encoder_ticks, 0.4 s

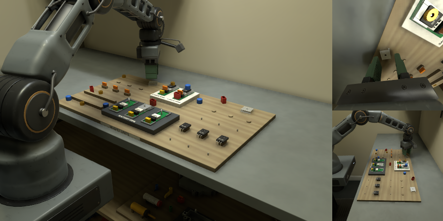R joints -14 49 66 0 65 71, 624 135 55, 0 0 -100, -84 -54 0, 35. Torso joints 462. Base. Camera -215 -549 426, 72 54 -43, 59 -81 -2
1894,2607,2798,2046,2789,2855,35,462,0,0,2048

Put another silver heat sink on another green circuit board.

1892,2619,2784,2044,2787,2870,35,462,0,0,2048
